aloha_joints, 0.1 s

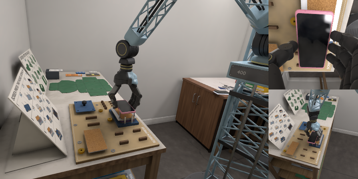R joints 13 55 -32 102 44 38 122, 586 -397 127, -2 1 -100, -97 23 2, 69, tips 0 -48 176, 30 45 178, 0 45 178, -30 45 178. Torso joints 714. Camera 1022 240 472, -58 -75 -32, -81 58 9
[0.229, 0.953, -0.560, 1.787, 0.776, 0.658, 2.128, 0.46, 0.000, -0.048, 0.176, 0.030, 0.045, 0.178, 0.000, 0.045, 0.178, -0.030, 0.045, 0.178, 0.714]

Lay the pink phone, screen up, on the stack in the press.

[0.295, 0.953, -0.563, 1.777, 0.766, 0.666, 2.067, 0.36, 0.000, -0.037, 0.175, 0.030, 0.039, 0.178, 0.000, 0.040, 0.178, -0.030, 0.039, 0.178, 0.714]
